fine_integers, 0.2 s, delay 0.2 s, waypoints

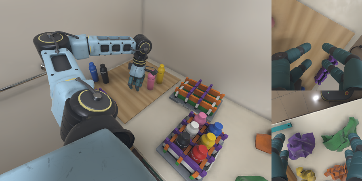R 379 -285 1163, 0 0 -100, 0 100 0, 112, tips 19 -66 131, 19 66 131, -19 66 131, -19 -66 131. L 313 490 1013, -12 0 -99, -76 -65 9, 19, tips 19 17 131, 19 -18 131, -19 -18 131, -19 18 131. Base. Head 62 45. Camera 90 73 1453, 33 62 -71, 88 -47 0
37858,-28488,116315,-18,-31400,-20,11170,1858,-6585,13116,1857,6569,13122,-1857,6569,13122,-1857,-6570,13122,31259,49008,101305,28009,-12996,-1785,1905,1864,1735,13072,1857,-1791,13095,-1857,-1802,13120,-1857,1769,13090,0,0,0,10813,7846

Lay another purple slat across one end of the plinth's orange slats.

37881,-28541,116299,-12,-31416,-21,11170,1858,-6583,13116,1857,6567,13123,-1857,6567,13122,-1857,-6567,13122,24953,51872,100383,25661,-15988,-3604,1998,1865,1771,13075,1857,-1821,13124,-1857,-1815,13090,-1857,1877,13085,-9,19,0,10806,7845
